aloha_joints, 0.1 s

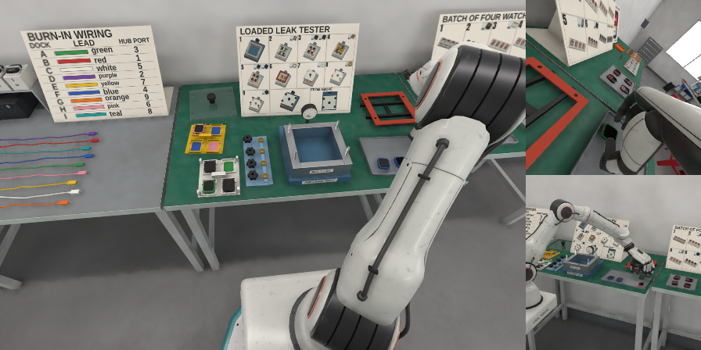R joints 35 34 89 -59 48 70, 577 -477 26, -1 -1 -100, 6 -100 1, 24, tips 24 35 154, 24 99 156, 9 62 105, -14 57 94, -31 55 84. Torso joints 416. Base. Head -6 54. Camera 14 147 673, 59 -6 -81, -10 -99 0
[0.611, 0.597, 1.550, -1.030, 0.846, 1.221, 0.18, 0.024, 0.035, 0.154, 0.024, 0.099, 0.156, 0.009, 0.062, 0.105, -0.014, 0.057, 0.094, -0.031, 0.055, 0.084, 0.416, 0.000, 0.000, 0.000, -0.104, 0.941]

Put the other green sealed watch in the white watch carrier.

[0.612, 0.621, 1.542, -1.040, 0.831, 1.244, 0.15, 0.024, 0.038, 0.154, 0.024, 0.096, 0.155, 0.009, 0.062, 0.104, -0.014, 0.057, 0.093, -0.030, 0.056, 0.084, 0.416, 0.000, 0.000, 0.000, -0.106, 0.941]
